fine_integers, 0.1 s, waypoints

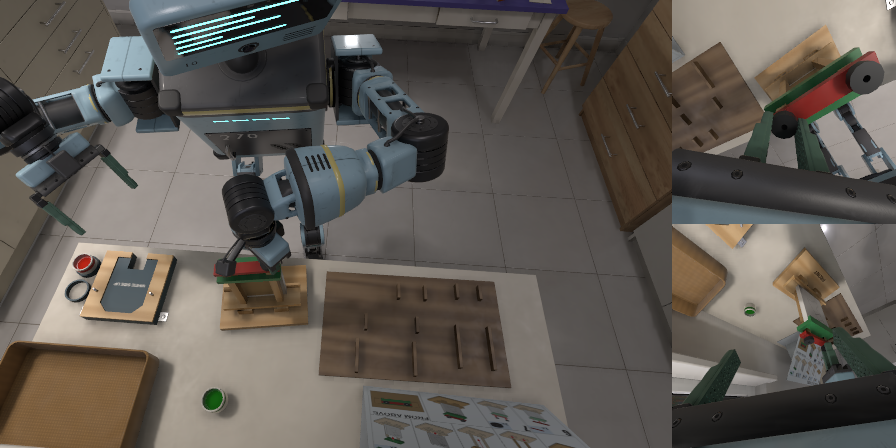R 397 -255 387, 34 44 -83, -80 60 -1, 110. L 482 27 274, 1 1 -100, -75 -67 -2, 27. Base. Camera 814 127 973, -51 5 -86, 8 100 1
39672,-25510,38680,-11646,23126,3406,11000,48247,2708,27396,-28557,12781,-122,2675,0,0,0

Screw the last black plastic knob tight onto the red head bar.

39684,-25457,38635,-11640,23125,3423,11000,48265,2785,27373,-26996,15651,-144,1101,0,-75,-1
